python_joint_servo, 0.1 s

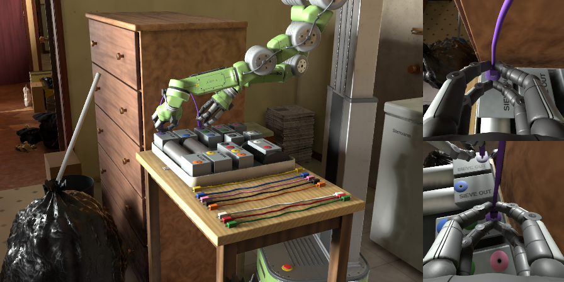R joints -35 -24 34 84 -5 -63 138, 505 4 113, 70 11 -71, 17 -98 2, 2, tips 18 -7 146, 18 10 146, -18 4 147, -18 -6 147. L joints 5 29 20 28 70 -83 26, 668 75 115, 25 -66 -70, -94 -35 -1, 2, tips 18 8 146, 18 -10 147, -18 -5 146, -18 5 146. Torso joints 814. Base. Camera 646 1853 636, -9 -95 -31, -100 9 0
right.servo_j([-0.611, -0.425, 0.596, 1.467, -0.096, -1.102, 2.416])
right.gripper.move(0.002)
right.move_thumb(0.018, -0.007, 0.146)
right.move_index(0.018, 0.010, 0.146)
right.move_middle(-0.018, 0.004, 0.147)
right.move_ring(-0.018, -0.006, 0.147)
left.servo_j([0.083, 0.514, 0.356, 0.490, 1.229, -1.454, 0.451])
left.gripper.move(0.002)
left.move_thumb(0.018, 0.008, 0.146)
left.move_index(0.018, -0.010, 0.147)
left.move_middle(-0.018, -0.005, 0.146)
left.move_ring(-0.018, 0.005, 0.146)
torso.move(0.814)
base.move(0.000, 0.000, 0.000)

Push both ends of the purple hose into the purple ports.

right.servo_j([-0.598, -0.416, 0.617, 1.452, -0.026, -1.163, 2.397])
right.gripper.move(0.000)
right.move_thumb(0.018, 0.009, 0.137)
right.move_index(0.018, -0.016, 0.132)
right.move_middle(-0.018, -0.024, 0.130)
right.move_ring(-0.018, 0.022, 0.130)
left.servo_j([0.066, 0.509, 0.375, 0.492, 1.166, -1.453, 0.490])
left.gripper.move(0.000)
left.move_thumb(0.018, -0.010, 0.137)
left.move_index(0.018, 0.019, 0.131)
left.move_middle(-0.018, 0.019, 0.131)
left.move_ring(-0.018, -0.019, 0.132)
